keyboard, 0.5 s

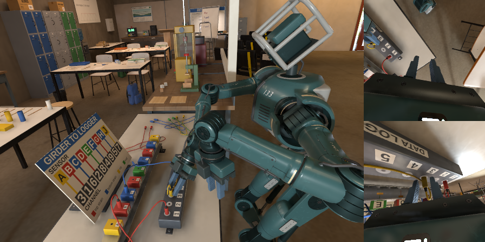R -75 608 667, -51 77 -39, 62 0 -79, 29. L 69 447 483, 8 100 5, 54 0 -84, 29. Base. Camera 672, -3 42 91, 100 6 0

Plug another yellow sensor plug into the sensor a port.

R> d28 r89 w30 e1 l1
